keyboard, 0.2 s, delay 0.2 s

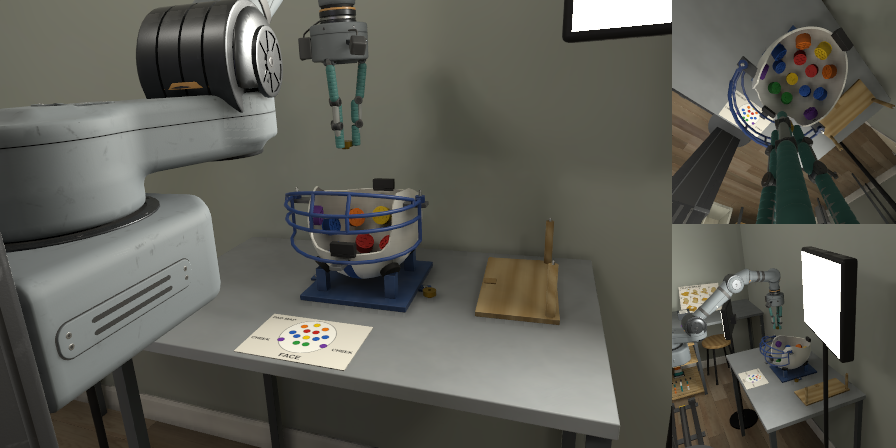R 9 118 938, 0 100 0, 47 0 88, 24. Base. Camera 437, -2 29 96, 100 7 0

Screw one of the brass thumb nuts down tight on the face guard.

> a21 f4 w12 q7 x12
